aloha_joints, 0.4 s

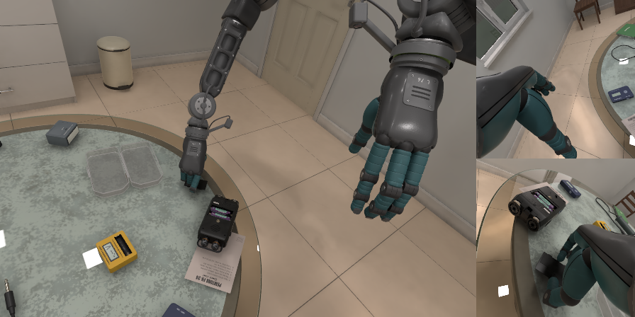R joints -20 63 -31 87 -63 13 103, 311 -417 1, 1 1 -100, 82 58 2, 20, tips 17 23 107, 17 69 108, 6 45 63, -10 43 56. L joints 103 3 -107 114 70 -97 138, 384 -59 379, 0 -1 -100, -89 -45 0, 96, tips 15 12 123, 21 -106 124, 4 -106 125, -13 -107 122. Torso joints 506. Camera 720 -44 620, -64 -39 -67, -63 76 16
[1.791, 0.046, -1.868, 1.987, 1.219, -1.693, 2.414, 1.00, 0.015, 0.012, 0.123, 0.021, -0.106, 0.124, 0.004, -0.106, 0.125, -0.013, -0.107, 0.122, -0.345, 1.092, -0.535, 1.518, -1.103, 0.226, 1.790, 0.20, 0.017, 0.023, 0.107, 0.017, 0.069, 0.108, 0.006, 0.045, 0.063, -0.010, 0.043, 0.056, 0.506]

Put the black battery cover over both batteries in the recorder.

[1.791, 0.046, -1.868, 1.987, 1.219, -1.693, 2.414, 1.00, 0.015, 0.012, 0.123, 0.021, -0.106, 0.124, 0.004, -0.106, 0.125, -0.013, -0.107, 0.122, -0.359, 1.143, -0.542, 1.567, -1.094, 0.201, 1.823, 0.05, 0.017, 0.028, 0.104, 0.018, 0.061, 0.105, 0.006, 0.045, 0.063, -0.010, 0.043, 0.056, 0.506]
